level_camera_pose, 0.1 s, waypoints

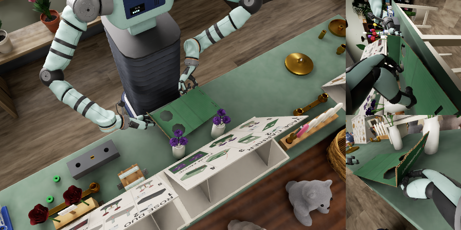R -129 1086 570, 43 54 72, 77 20 -60, 0, tips 28 65 80, 24 93 102, 4 34 53. L 58 1053 679, 35 74 -58, 74 16 66, 25, tips 13 -13 90, 13 -65 92, 5 -37 62. Base. Camera 1962, -2 88 47, 100 2 0
R468772392543554572577520440000t500500500i500500500m500500500 L515763420535574442574516566025t500500500i500500500m500500500 B500500500

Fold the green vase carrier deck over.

R468772392543554573577520440000 L516763423537569438581509558025i500499500m500500499 B500501500
